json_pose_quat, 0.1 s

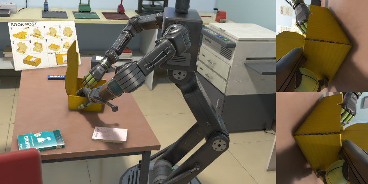R 471 -92 24, 66 9 -74, -4 100 9, 4, tips 14 39 122, 19 57 124, 4 58 124, -12 59 122, -28 61 109. L 458 143 25, 67 -13 -73, -4 98 -22, 5, tips 15 -36 123, 21 -55 123, 4 -58 124, -13 -60 122, -26 -63 110. Base. Camera 139 1577 762, 3 -91 -40, -100 -6 8
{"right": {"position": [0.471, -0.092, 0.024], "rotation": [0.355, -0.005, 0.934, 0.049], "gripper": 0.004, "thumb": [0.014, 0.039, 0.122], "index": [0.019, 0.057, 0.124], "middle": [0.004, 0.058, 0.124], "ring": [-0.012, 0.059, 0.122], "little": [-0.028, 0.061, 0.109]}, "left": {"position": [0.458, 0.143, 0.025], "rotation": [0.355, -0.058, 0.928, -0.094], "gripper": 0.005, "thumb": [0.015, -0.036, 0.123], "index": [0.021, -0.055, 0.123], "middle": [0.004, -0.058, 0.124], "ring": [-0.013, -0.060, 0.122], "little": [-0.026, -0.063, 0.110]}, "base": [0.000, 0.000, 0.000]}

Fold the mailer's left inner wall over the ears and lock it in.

{"right": {"position": [0.471, -0.091, 0.018], "rotation": [0.365, -0.007, 0.930, 0.050], "gripper": 0.000, "thumb": [0.019, 0.068, 0.107], "index": [0.020, 0.042, 0.118], "middle": [0.005, 0.051, 0.121], "ring": [-0.012, 0.055, 0.120], "little": [-0.027, 0.060, 0.109]}, "left": {"position": [0.458, 0.143, 0.015], "rotation": [0.365, -0.061, 0.924, -0.093], "gripper": 0.000, "thumb": [0.017, -0.053, 0.117], "index": [0.020, -0.053, 0.122], "middle": [0.004, -0.055, 0.123], "ring": [-0.013, -0.056, 0.120], "little": [-0.028, -0.058, 0.109]}}
